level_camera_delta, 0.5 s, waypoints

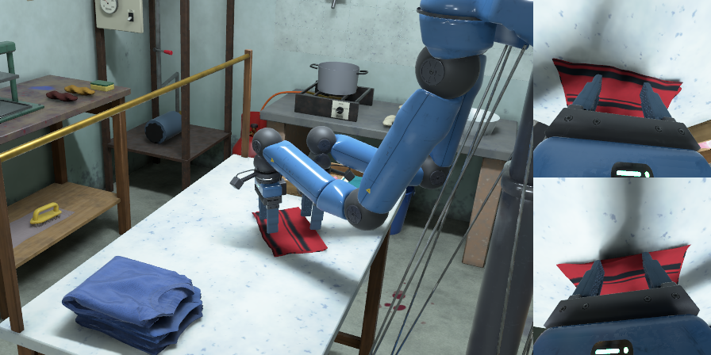R 154 724 1429, -5 100 -1, 26 0 -96, 68. L 39 722 1398, 6 100 2, -26 -1 97, 68. Base. Camera 759, 2 39 92, 100 -5 0

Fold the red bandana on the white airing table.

R493515500500500500497 L504515500500500499497 B500500500
